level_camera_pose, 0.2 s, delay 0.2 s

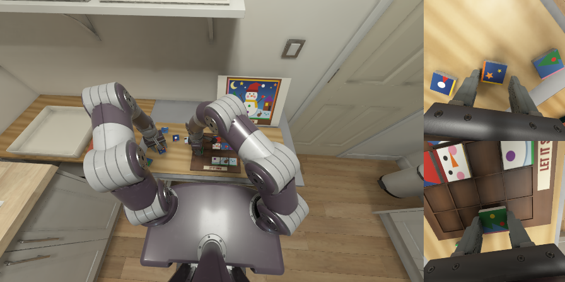R -72 713 370, 1 100 1, -6 1 -100, 44. L -297 719 386, -1 100 1, -89 0 -45, 53. Base. Camera 774, 0 86 51, 100 0 0
R482678342501600501494501400044 L426680346499600501411500455053 B500500500

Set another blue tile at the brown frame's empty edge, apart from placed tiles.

R482679342501600501494501400036 L426680346500600501411500455053
